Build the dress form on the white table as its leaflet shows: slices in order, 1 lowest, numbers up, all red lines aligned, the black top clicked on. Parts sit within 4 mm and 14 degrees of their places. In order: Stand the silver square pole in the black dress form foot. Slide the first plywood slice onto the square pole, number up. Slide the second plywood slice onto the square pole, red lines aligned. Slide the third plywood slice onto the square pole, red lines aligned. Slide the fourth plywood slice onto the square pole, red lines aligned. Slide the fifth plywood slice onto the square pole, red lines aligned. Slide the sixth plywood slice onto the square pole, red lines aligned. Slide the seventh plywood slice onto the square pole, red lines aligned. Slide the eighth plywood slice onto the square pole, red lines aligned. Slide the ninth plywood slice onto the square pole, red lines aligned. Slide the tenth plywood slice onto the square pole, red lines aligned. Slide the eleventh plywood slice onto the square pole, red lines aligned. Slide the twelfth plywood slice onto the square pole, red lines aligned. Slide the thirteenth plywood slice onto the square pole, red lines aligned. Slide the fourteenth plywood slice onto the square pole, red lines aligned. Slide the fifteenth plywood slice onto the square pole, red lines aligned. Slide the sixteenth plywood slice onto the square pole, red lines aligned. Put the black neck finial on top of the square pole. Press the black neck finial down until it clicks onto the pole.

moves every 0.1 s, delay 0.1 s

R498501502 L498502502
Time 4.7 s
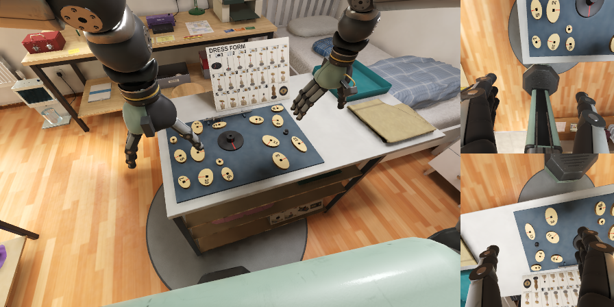C552 R566600374500600501402500479126t500425645i523574647m500574647r477574647e600509315 L462588322500600501598500519126t500576645i523426647m500426647r477426647e398503291

Rt500503500i500496500m500496500r500496500 L489501506500498500500e493490486
R499500502t500507500i500493500m500493500r500493500 L474501513500495500500e487485476
R499500502t500510500i500491500m500491500r500491500 L461501518500492499500e483483469
R499499502t500510500i500490500m500490500r500490500 L453501519500491499500e478490470
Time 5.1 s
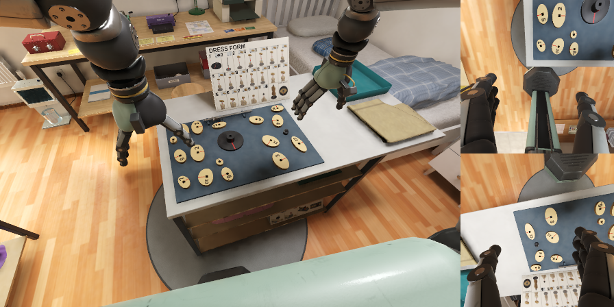C552 R566599373500600501402500479120t500430646i523568647m500568647r477568647e600509315 L455588325499600501597500524126t500576645i523426647m500426647r477426647e396501288

R499499502t500509499i500490499m500490499r500490499 L449500517500491500500e474498473
Rt500507499i500490499m500490499r500490499 L449501515500491500500e473502474
R499500503t500506500i500490500m500490500r500490500 L449501513500491500500e473503473
R500499502t500506500i500489500m500489500r500489500 L448501510500491500500e473503471
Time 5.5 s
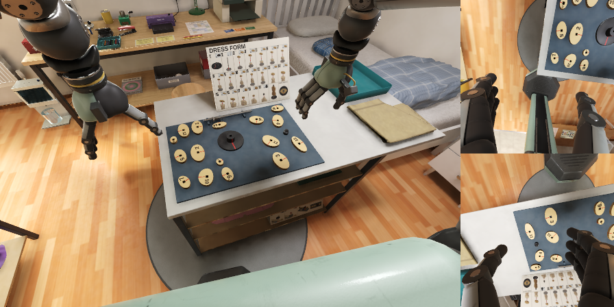C552 R566599374500600501402500479095t500441645i523553646m500553646r477553646e600508315 L431588332500600501592499539126t500576645i523426647m500426647r477426647e386502279

R500499502t500507500i500489500m500489500r500489500 L447501506499491500500e474504470
R500499502t500509500i500489500m500488500r500488500 L446501504499491500500e475504469
Rt500509500i500489500m500489500r500489500 L447502503500492501500
R499500502t500510500i500488500m500489500r500489500 L449502501500492501500
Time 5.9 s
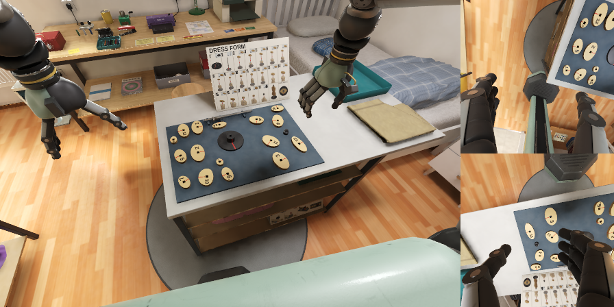C552 R566598374500600501402500479076t500447645i523542647m500541647r477541647e600508315 L411588333500600501587499549126t500576645i523426647m500426647r477426647e379505274

R500500502t500510500i500488500m500489500r500489500 L456501499500493501500
R500499502t500510499i500488500m500488500r500488500 L467501499500495500500
Rt500510500i500489500m500488500r500488500 L480501500500497500500
Rt500510500i500495500m500495500r500495500 L492501501
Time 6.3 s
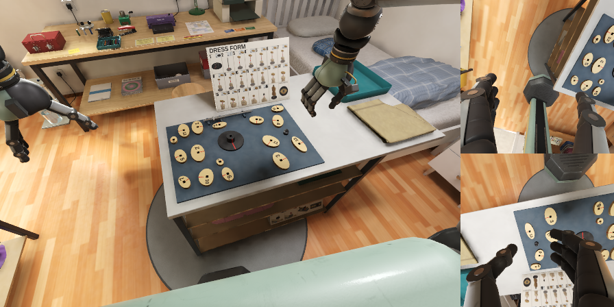C552 R566598374500600501402500479048t500460645i523526647m500526647r477526647e600508315 L393588332500600501582499557126t500576645i523426647m500426647r477426647e373508267

Rt500511500i500496500m500496500r500496500
Rt500512500
Ri500499500m500499500r500499500
Rt500508498i500495499m500495499r500495499
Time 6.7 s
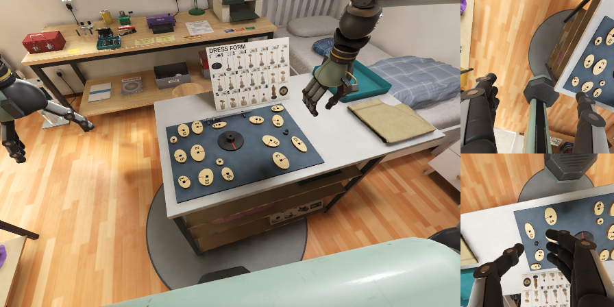C552 R566598373500600501402500479033t500472645i523522647m500522647r477522647e600508315 L393588332500600501582500557126t500576645i523426647m500426647r477426647e373508267

Rt500502500i500499500m500499500r500499500
R502500502t500503500
R504499502t500508498i500497499m500497499r500497499
R506498502500501501500t500516495i500493498m500492498r500492498
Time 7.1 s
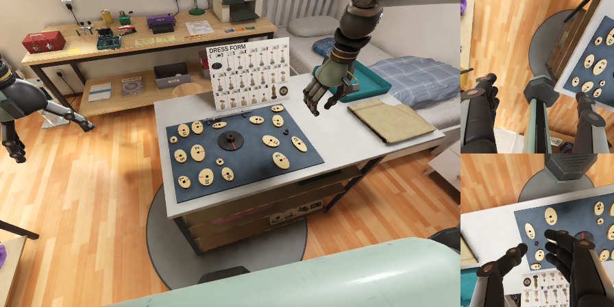C552 R567597373500600501402500479028t500475645i523521646m500521646r477521646e600508315 L393588332500600501582500557126t500576645i523426647m500426647r477426647e373508267

R508498502t500501500i500501500m500501500r500501500
R511497501501502501500t500496502m500504501r500504501
R513495500501502501500e521493475
R515494499501502501500e521492473
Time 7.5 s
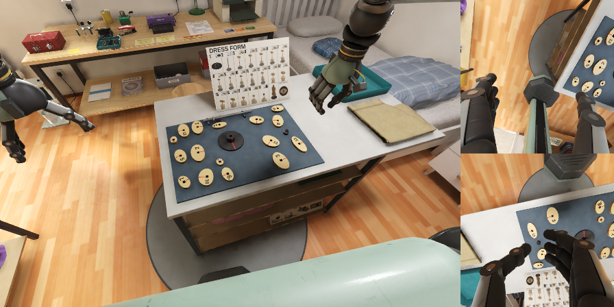C552 R572595373498600503402499481024t500479644i523520646m500521646r477521646e604507311 L393588332500600501582500557126t500576645i523426647m500426647r477426647e373508267

R516494499500502502500e523494472
R517495498500502503500e525497471
R519494498501503503500t500499500e526497468
R520494496501503503500e527498466
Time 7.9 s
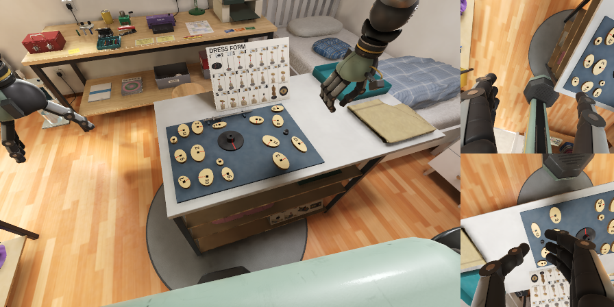C552 R578592372495600504401496484026t500478645i523521646m500521646r477521646e607506307 L393588332500600501582500557126t500576645i523426647m500426647r477426647e373508267

R520494495501503503500e528500465
R520495494501503504500e528502464
R520496494501502505500e529504462
R519497493501502506500e529506462
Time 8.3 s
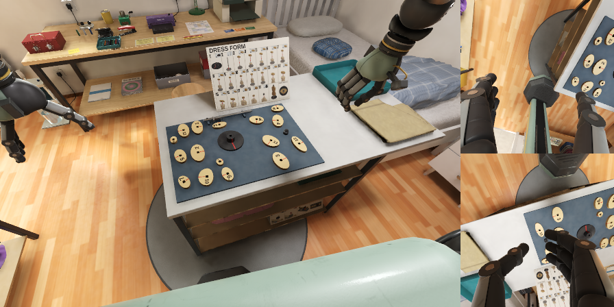C552 R588589368488599507401489488027t500477645i523521646m500521646r477521646e615506298 L393588332500600501582500557126t500576645i523426647m500426647r477426647e373508267

R518498492501502507500e529509461
R516500491501502507500e529512460
R514502491501502508500e528514460
R511503492502501509500e527516461
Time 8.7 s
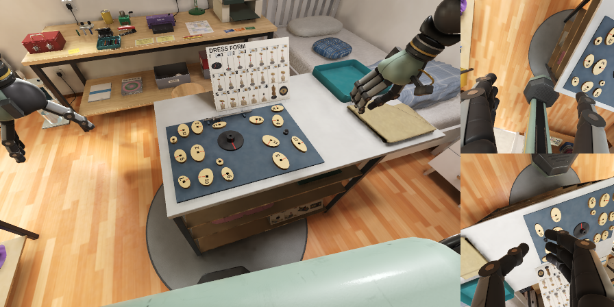C552 R595588364477597509403478490027t500477645i523521646m500521646r477521646e623510289 L393588332500600501582500557126t500576645i523426647m500426647r477426647e373508267

R508505492502500509500e526520462
R505506493502499510500e524522464
R501507494502498511500e523524466
R496509496502497511500e521526469
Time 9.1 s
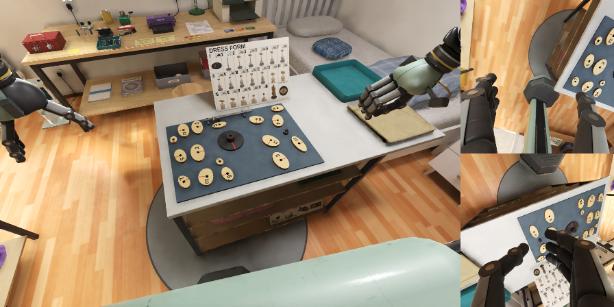C552 R597591359462592512408464488027t500477645i523521646m500521646r477521646e630518280 L393588332500600501582500557126t500576645i523426647m500426647r477426647e373508267

R491510497502496512500e518526472
R487510499502495512500e517527473
R484510502503494512500e515529478
R481511504503494511500e513531482
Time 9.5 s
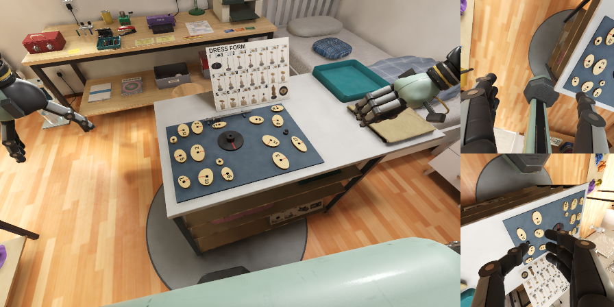C552 R592595356445583512417448480027t500477645i523521646m500521646r477521646e636530276 L393588332500600501582500557126t500576645i523426647m500426647r477426647e373508268

R480519505502494510500e512545489
R479515509503493509500e508538493
R475513513503492508500e502513496
R476514511502492507500e501498495
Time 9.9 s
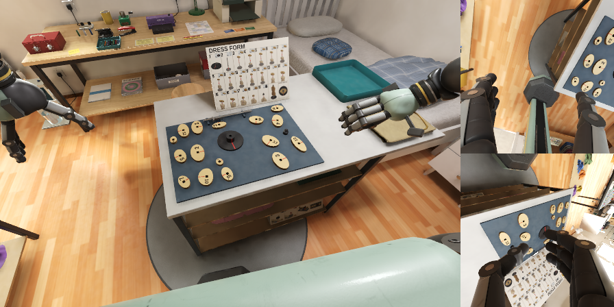C552 R583602355433574509427438470027t500477645i523521646m500521646r477521646e638552280 L393588332499600501582500557126t500576645i523426647m500426647r477426647e372508267

R472514509502492506500e501497497
R469512509503491505500
R467512507503489504500
R465511507503488504500e499498504
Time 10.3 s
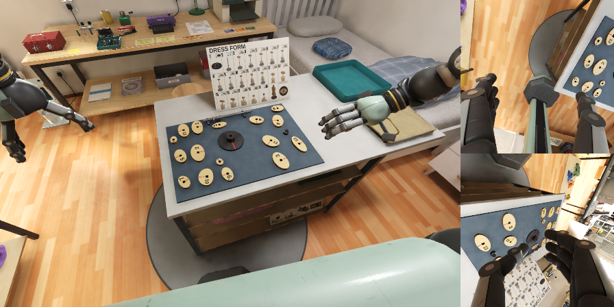C552 R570608356426568501438433458027t500477645i523521646m500521646r477521646e635560288 L393588332500600501582500557126t500576645i523426647m500426647r477426647e373508267

R464508509503488503500e498493508
R463506507504487501500e497493510
R464505505504487500500e496495510
R466502505504486499500e494491512
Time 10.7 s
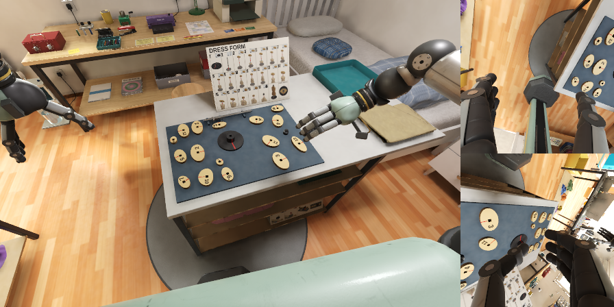C552 R554610358426566490449435444027t500477645i523521646m500521646r477521646e630561299 L393588332499600501582500557126t500576645i523426647m500426647r477426647e373508267

R469501505505486498500e494488512 Le494496482
R471500504506486496500e494487512
R474500504506487495500e494484510
R478498504506487494500e494479509
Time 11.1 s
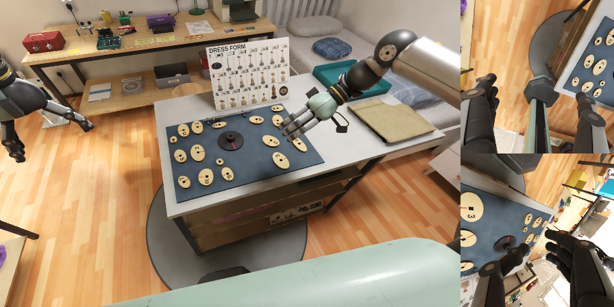C552 R543610358431570482459441431027t500477645i523521646m500521646r477521646e624558308 L393588332499600501582500557126t500576645i523426647m500426647r477426647e373507267

R482497505506487493500e493477509
R485496505506488493500e493476506
R489495506506489492500e494474504
R493495507507490491500e494474502
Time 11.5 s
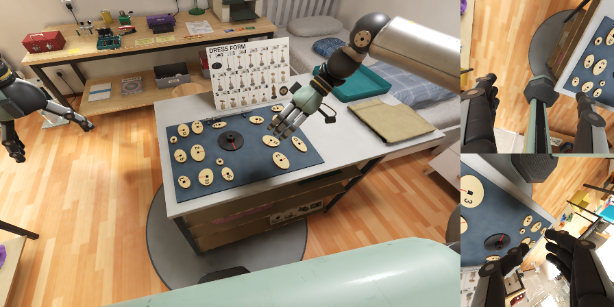C552 R535607359444579476468453418027t500477645i523521646m500521646r477521646e614546319 L393588332500600501582500557126t500576645i523426647m500426647r477426647e373507267

R496494508507490490500e496472500
R499493508507491490500e496472498
R502492509506492490500e498471495
R505491510506493490500e498471493
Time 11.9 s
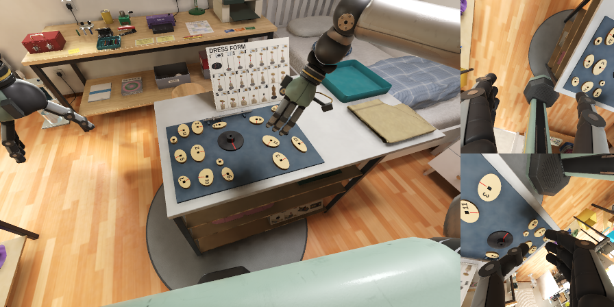C552 R535605362459589479474467409027t500477645i523521646m500521646r477521646e607535323 L393588332500600501582500557126t500576645i523426647m500426647r477426647e373508267

R508490510506494490500e499471491
R510489511506495490500e500470489
R511489511506495490500e501472488
R511488511506496491500e502473486
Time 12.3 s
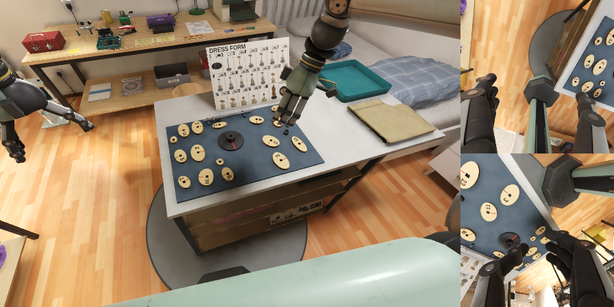C552 R539600366474595485478479405027t500477645i523521646m500521646r477521646e600523323 L393588332500600501582500557126t500576645i523426647m500426647r477426647e373508267

R512487511506497491500e503474484
R513487510505497491500e503475484
R513488509504498492500e505477483
R513488509504499493500e506478483
